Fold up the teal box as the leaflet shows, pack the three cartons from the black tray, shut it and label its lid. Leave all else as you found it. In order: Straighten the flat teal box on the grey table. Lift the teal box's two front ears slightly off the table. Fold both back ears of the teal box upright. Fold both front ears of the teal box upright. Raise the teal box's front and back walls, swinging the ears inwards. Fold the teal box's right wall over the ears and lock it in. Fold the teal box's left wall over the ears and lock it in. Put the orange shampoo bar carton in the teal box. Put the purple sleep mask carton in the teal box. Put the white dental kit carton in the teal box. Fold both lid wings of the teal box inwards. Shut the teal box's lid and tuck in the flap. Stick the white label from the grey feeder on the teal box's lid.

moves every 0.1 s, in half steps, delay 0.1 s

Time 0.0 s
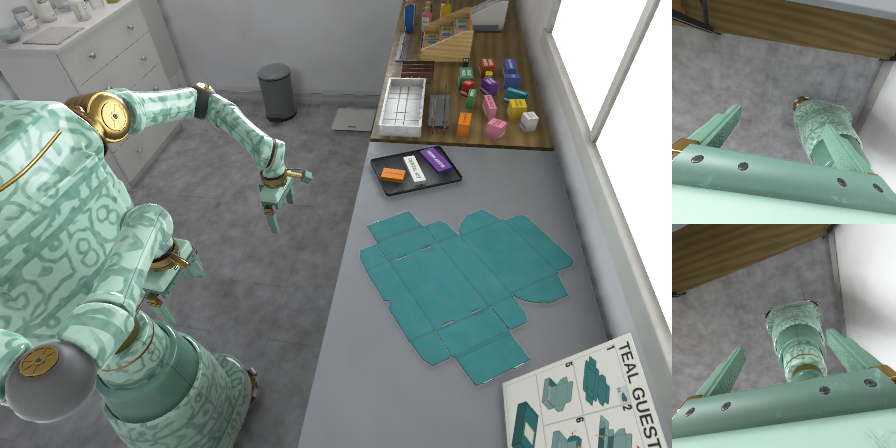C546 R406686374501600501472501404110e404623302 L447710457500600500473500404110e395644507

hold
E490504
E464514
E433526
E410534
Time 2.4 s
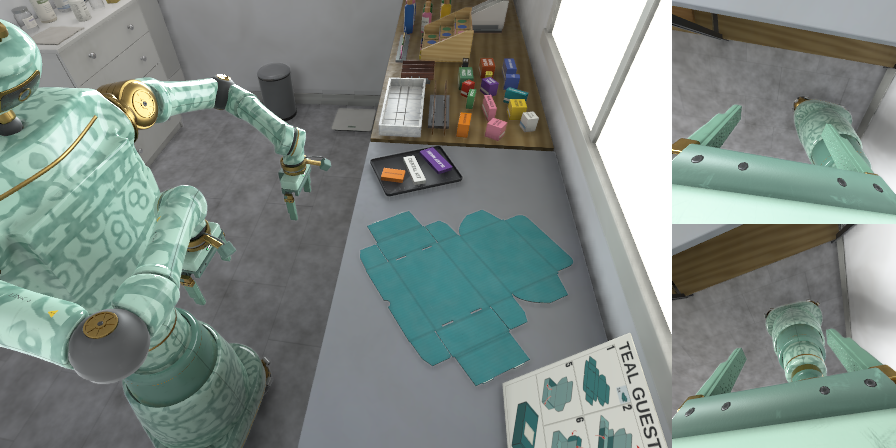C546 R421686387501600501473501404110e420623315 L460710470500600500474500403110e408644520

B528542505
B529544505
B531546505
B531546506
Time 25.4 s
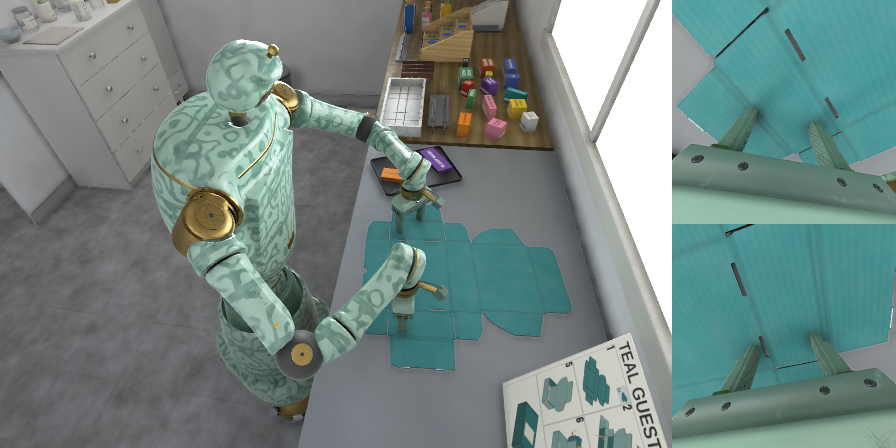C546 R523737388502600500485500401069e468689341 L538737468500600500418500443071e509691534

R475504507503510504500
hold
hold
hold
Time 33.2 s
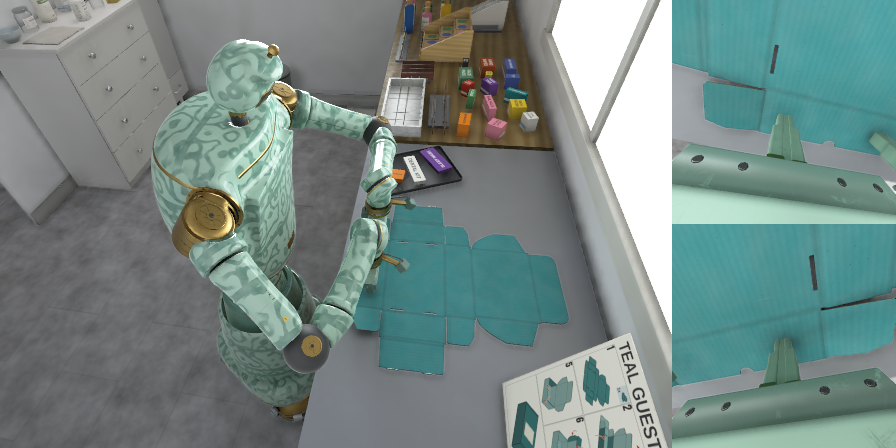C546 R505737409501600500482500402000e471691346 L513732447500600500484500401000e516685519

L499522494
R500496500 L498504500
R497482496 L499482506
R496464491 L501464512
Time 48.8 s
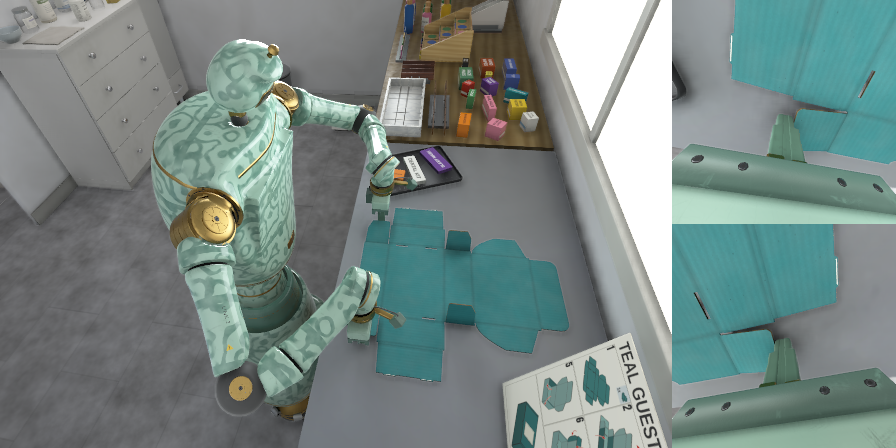C546 R499735372501600500482500402000e444686325 L517735472500600500484500401000e506688543

R502480508 L496480491
R502476512 L496476489
R501476514 L497476486
R500484510 L498484490
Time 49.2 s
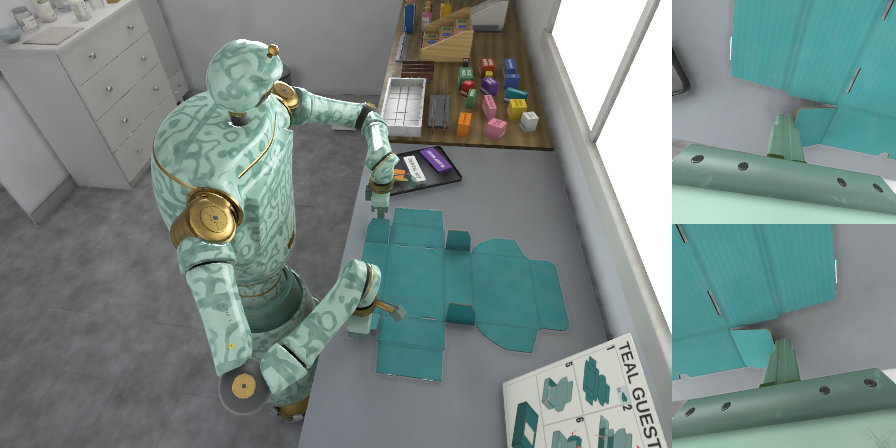C546 R499731374501600500482500402000e446684325 L517730470500600500484500401000e509685542

L499494496
hold
hold
R500494508
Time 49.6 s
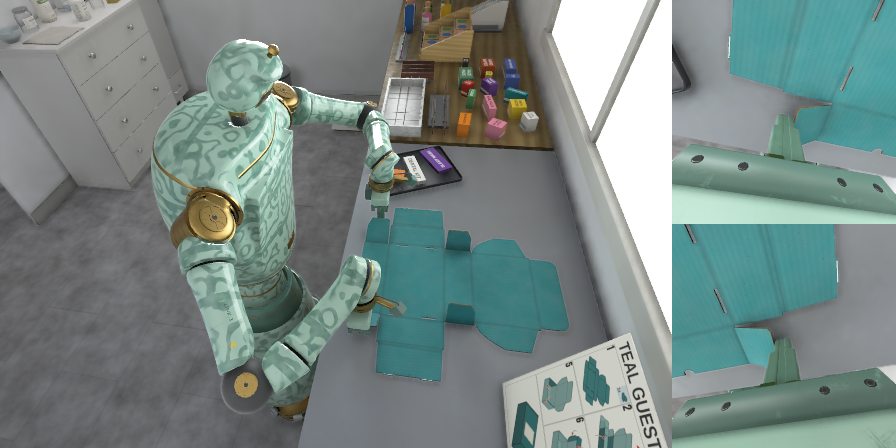C546 R499730375501600500482500402000e447683325 L516729469500600500484500401000e510684540

R502486518
R503480526
R503480532
R505482542
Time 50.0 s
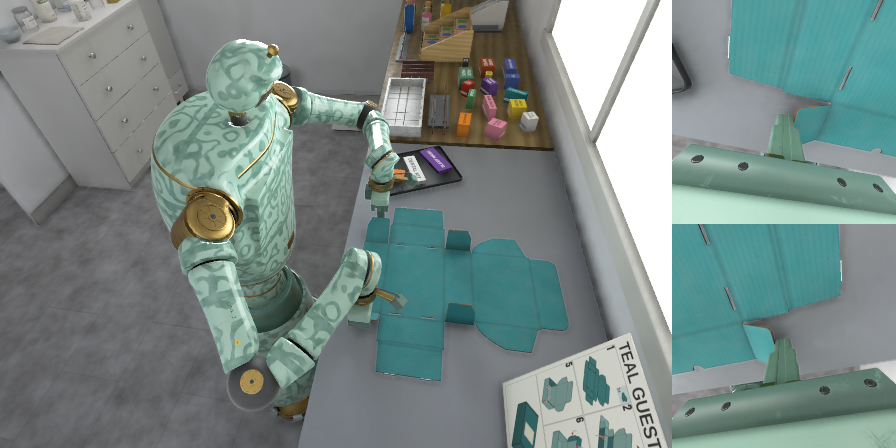C546 R500726378501600500482500402000e450682325 L517729469500600500484500401000e510684540

R507486552500500502500e544506525
R509490553
R509496551
R506504548
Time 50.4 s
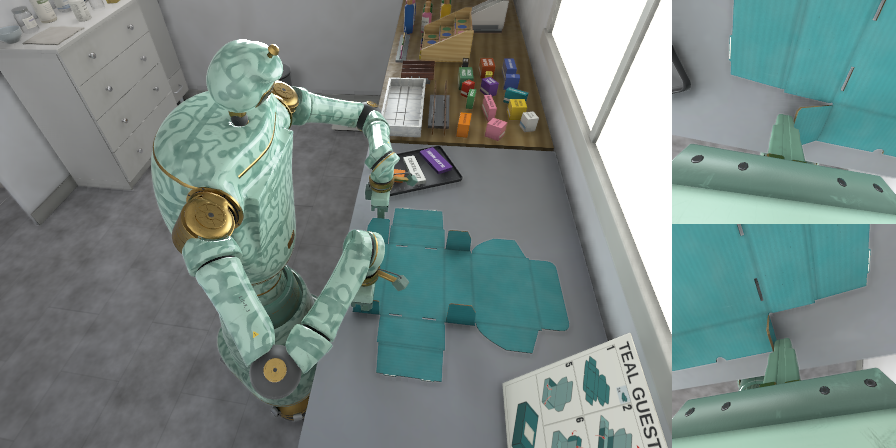C546 R502724389500600500482500402000e459682330 L517729469500600500484500401000e510684540

R507510543
R507518542
R506524538
R505532532
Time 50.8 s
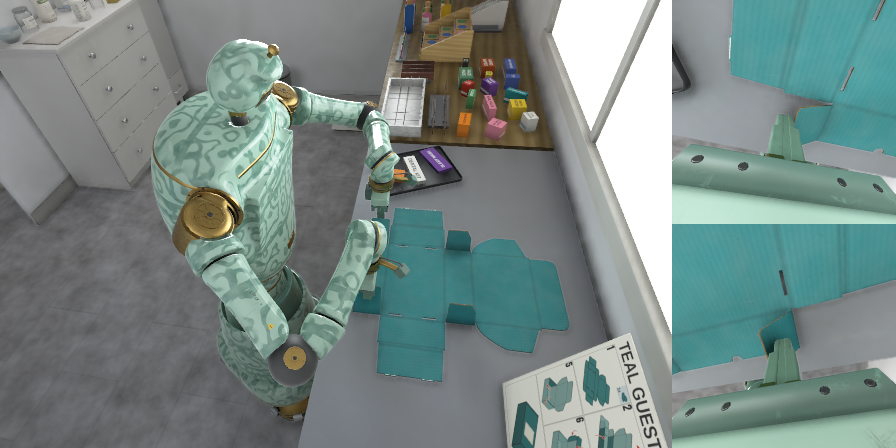C546 R503727398500600500482500402000e466684336 L516729469500600500484500401000e510684540

R503536526e501538526
R502538520
R501536512
R501522504
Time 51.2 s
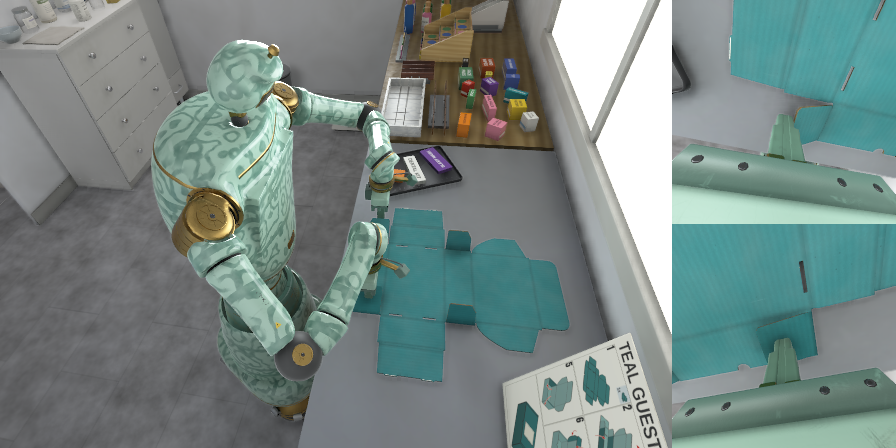C546 R504735403500600500482500402000e467691342 L517729469500600500484500401000e510684540

hold
hold
L498494492
L496486482
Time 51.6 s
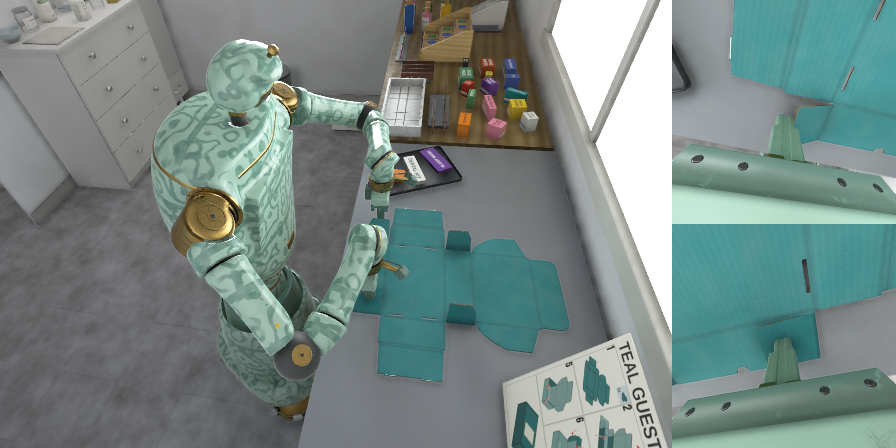C546 R504736403500600500482500402000e467693343 L516729469500600500484500401000e510684540

L494478471e516492470
L493476458e520490459
L490480443e523490444
L490488435e523494436
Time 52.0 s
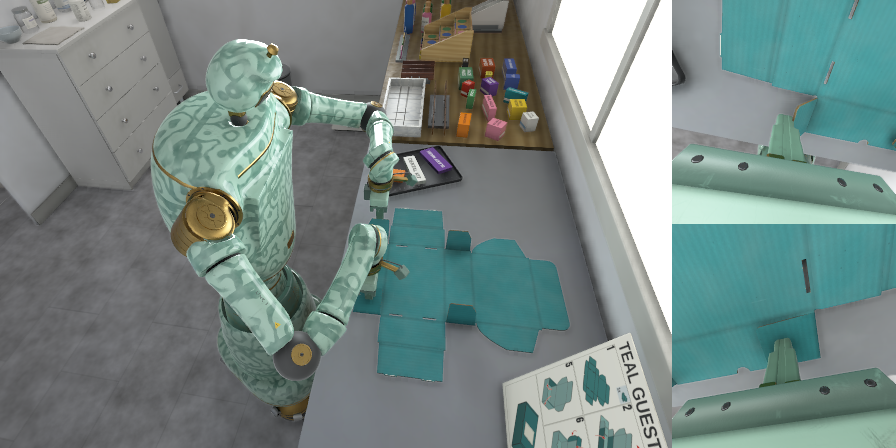C546 R504736403501600500482500402000e467692343 L515724462500600500484500401000e514682535

L490496435e517498437
L492506442e510506443
L491516449e502516451
L492526453e494524454
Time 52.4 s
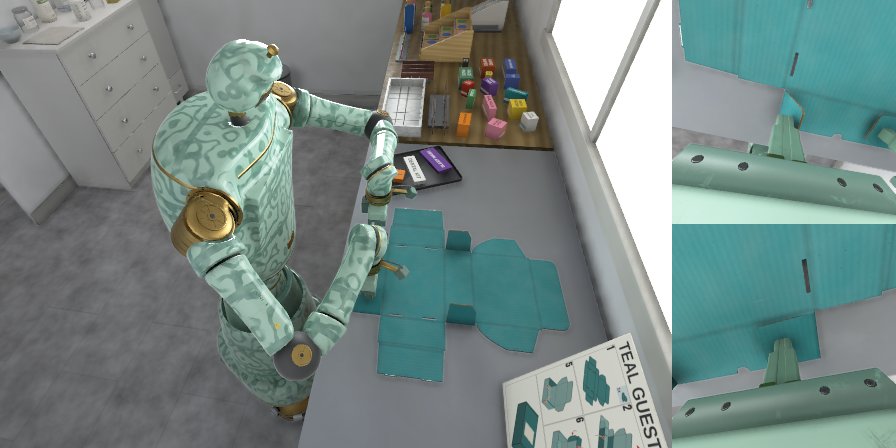C546 R504736403501600500482500402000e467693343 L513724449500600501484500401000e517681522

L494534460e488530464
L496540470e486534474
L498542480e484534483
L499536488e484530491
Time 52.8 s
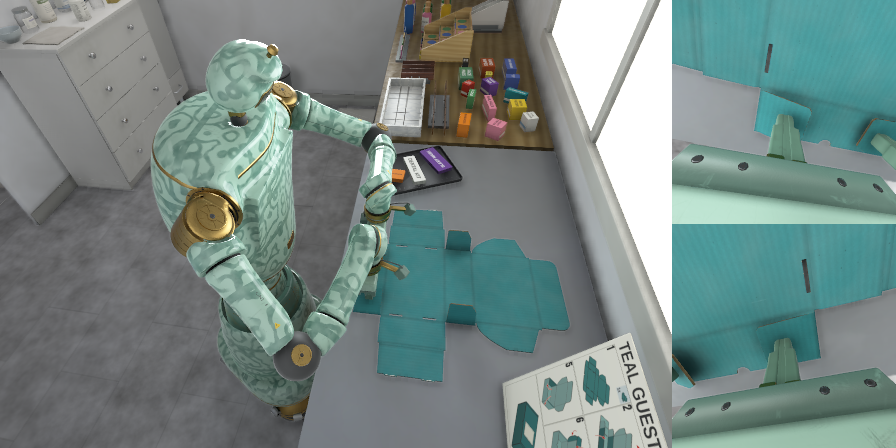C546 R504736403501600500482500402000e467693343 L512732441500600500484500401000e516687513

L499522496
R500504500 L500506500
R499488496 L499490504
R499470488 L501472512
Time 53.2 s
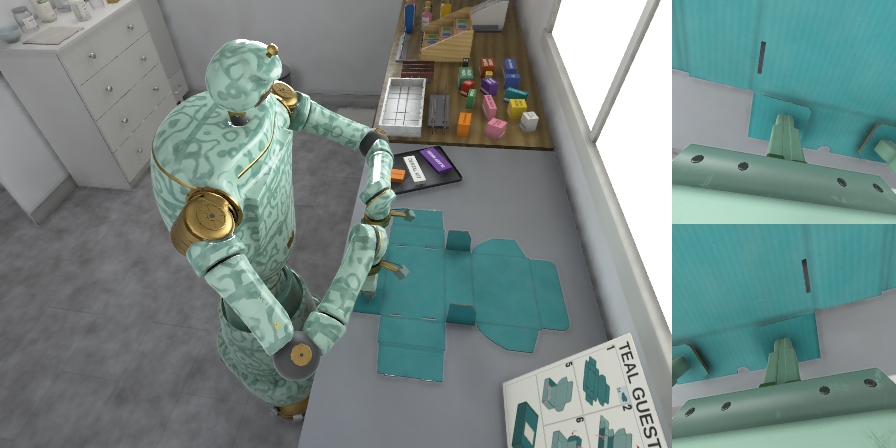C546 R504736403500600500482500402000e467692343 L512735440500600500484500401000e514690512

R496452472 L503452526
R491446457 L507446542
R489452447 L512454559e508466556
R490458445 L525460568500502500511e501474565
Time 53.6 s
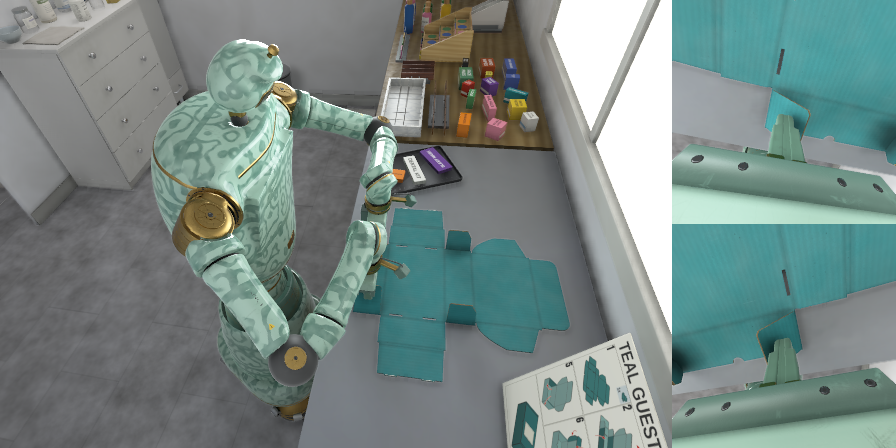C546 R503726396501600500482500402000e466685337 L513726447500600500484500401000e517683517

R490450461 L558458553500512500500e502474549
R493440485 L592454530500526500515e506472519
R500448531500498498500 L608456508502540502500e510480488
R506466576499500496500 L609464493502554500513
